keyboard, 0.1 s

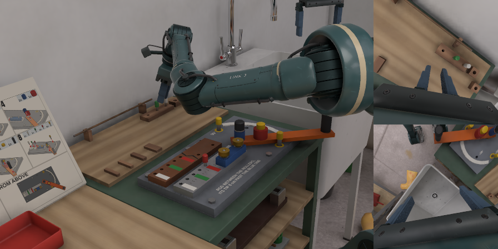R 375 317 1302, 0 100 0, -97 0 -26, 110. L -99 502 1288, -31 94 14, 29 -5 96, 25. Base. Camera 581, -2 42 91, 100 5 0

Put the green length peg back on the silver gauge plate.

L> a7 r1 w17 e4 j1
